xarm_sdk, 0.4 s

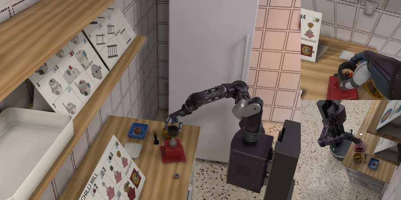R 470 -130 174, -3 47 -88, 100 5 -1, 52, tips 13 6 105, 20 70 106, 5 71 105, -9 36 47, -18 35 43. Base. Camera -122 1212 1281, 40 -74 -53, -89 -46 -3
arm.set_servo_cartesian([470.2, -129.8, 174.4, -179.3, -28.4, 92.6])
arm.set_gripper_position(549)
arm.move_thumb(12.5, 5.9, 104.7)
arm.move_index(19.8, 70.4, 105.7)
arm.move_middle(5.3, 70.7, 105.3)
arm.move_ring(-8.8, 35.6, 47.2)
arm.move_little(-18.3, 34.9, 42.6)
base.move(0.0, 0.0, 0.0)

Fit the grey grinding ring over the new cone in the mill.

arm.set_servo_cartesian([469.9, -129.6, 118.0, -179.3, -28.4, 92.5])
arm.set_gripper_position(394)
arm.move_thumb(13.5, 21.1, 103.7)
arm.move_index(19.0, 62.2, 105.4)
arm.move_middle(5.3, 63.8, 104.2)
arm.move_ring(-8.9, 35.9, 47.2)
arm.move_little(-17.9, 34.9, 42.6)
base.move(-0.2, 0.0, 0.0)
